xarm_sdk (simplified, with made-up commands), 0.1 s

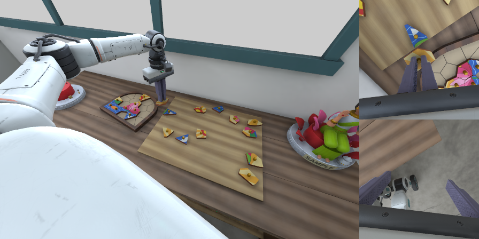R 321 -365 185, 0 0 -100, -42 -91 0, 128. L 516 428 80, 0 0 -100, -98 21 0, 10. Base. Head 36 47. Camera 135 47 495, 55 40 -73, 58 -81 0
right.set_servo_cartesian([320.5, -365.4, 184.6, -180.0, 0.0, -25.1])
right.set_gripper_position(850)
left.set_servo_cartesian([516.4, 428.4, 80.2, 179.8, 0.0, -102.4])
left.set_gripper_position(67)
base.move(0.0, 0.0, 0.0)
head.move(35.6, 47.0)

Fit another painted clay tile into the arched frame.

right.set_servo_cartesian([320.4, -365.5, 184.4, -180.0, 0.0, -25.1])
left.set_servo_cartesian([511.7, 456.1, 80.1, 180.0, 0.2, -111.4])
left.set_gripper_position(42)
base.move(-0.1, -0.1, 0.0)
head.move(35.5, 47.0)
